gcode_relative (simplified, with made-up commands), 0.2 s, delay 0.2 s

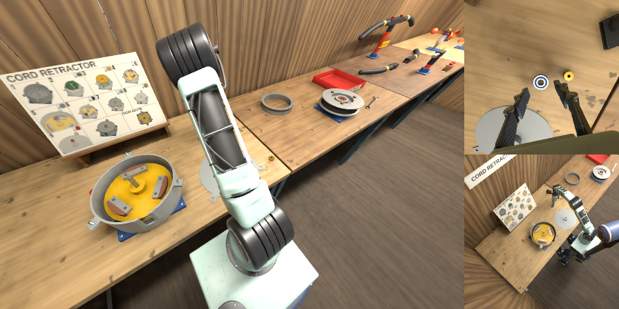R 571 -145 910, 0 0 -100, 50 -86 0, 63. Base. Camera -14 94 1461, 54 -33 -77, -52 -85 0

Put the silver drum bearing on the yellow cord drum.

G4 P0
